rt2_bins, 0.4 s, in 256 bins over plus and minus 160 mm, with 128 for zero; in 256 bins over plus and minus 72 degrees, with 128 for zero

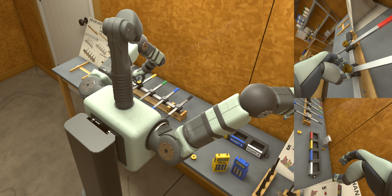R 525 -402 314, 1 0 -100, 76 65 0, 35, tips 12 15 104, 20 63 105, 6 63 105, -9 34 55. L 495 379 90, -1 0 -100, 48 -88 -1, 15, tips 11 -25 104, 21 -55 105, 5 -51 103, -8 -34 51. Base. Camera -374 -527 1031, 55 53 -65, 69 -73 -2

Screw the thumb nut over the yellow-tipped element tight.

0 128 128 128 128 128 128 144 128 128 128 128 128 128 128 128 128 128 128 128 128 129 127 127 128 41 253 128 130 129 128 127 129 128 126 129 128 128 126 128 128 128
